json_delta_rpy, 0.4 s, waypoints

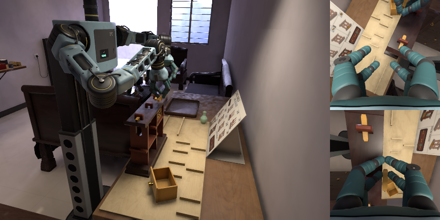R 407 -35 327, 9 23 -97, 99 4 10, 0, tips 19 -7 130, 19 7 130, -19 13 131, -19 -12 131. L 395 131 367, 22 -53 -82, -92 -40 0, 55, tips 19 36 131, 19 -35 131, -19 -20 131, -19 19 131. Base. Camera 628 -921 628, -20 90 -39, 97 23 3

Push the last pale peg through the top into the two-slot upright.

{"right": {"position": {"x": -47.2, "y": 26.5, "z": -33.2}, "rotation": {"roll": 0.9, "pitch": 5.6, "yaw": -1.7}, "thumb": {"thumb_x": 0.0, "thumb_y": 1.2, "thumb_z": -0.3}, "index": {"index_x": 0.0, "index_y": -2.2, "index_z": -0.8}, "middle": {"middle_x": 0.0, "middle_y": -4.9, "middle_z": -1.8}, "ring": {"ring_x": 0.0, "ring_y": 4.4, "ring_z": -1.4}}, "left": {"position": {"x": -0.2, "y": 0.3, "z": -0.2}, "rotation": {"roll": 0.0, "pitch": -0.4, "yaw": 0.4}, "thumb": {"thumb_x": 0.0, "thumb_y": 0.2, "thumb_z": 0.0}, "index": {"index_x": 0.0, "index_y": 0.4, "index_z": 0.0}, "middle": {"middle_x": 0.0, "middle_y": 0.6, "middle_z": -0.1}, "ring": {"ring_x": 0.0, "ring_y": 0.1, "ring_z": -0.1}}, "base": {"forward": -0.3, "left": 0.6, "turn_left": 0.0}}
